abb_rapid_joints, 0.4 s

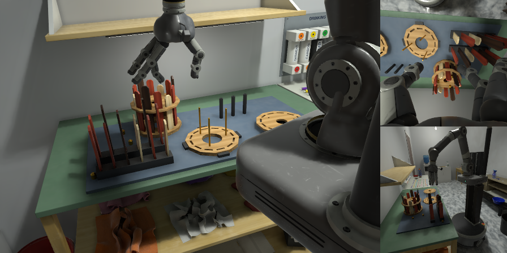R joints 1 12 7 113 -18 55 -82, 561 39 290, 13 -1 -99, 26 97 3, 82, tips 0 -61 176, 30 121 160, 0 44 179, -30 124 157. Torso joints 782. Base. Camera -137 426 521, 76 -46 -46, -55 -84 -6
MoveAbsJ [1.0,12.3,6.6,112.7,-18.0,55.3,-82.1], vmax, fine, tool0;
g_MoveTo 82.4;
Set_thumb [0.0,-61.4,176.1];
Set_index [30.3,121.3,160.1];
Set_middle [0.0,44.3,178.5];
Set_ring [-30.3,124.3,157.1];
Set_torso [781.9];
Set_base [0.0,0.0,0.0];

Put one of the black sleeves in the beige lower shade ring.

MoveAbsJ [7.5,17.0,2.8,110.1,-16.0,48.6,-84.7], vmax, fine, tool0;
g_MoveTo 55.8;
Set_thumb [0.0,-45.6,176.1];
Set_index [30.3,125.0,156.6];
Set_middle [0.0,31.8,178.5];
Set_ring [-30.3,125.2,156.7];
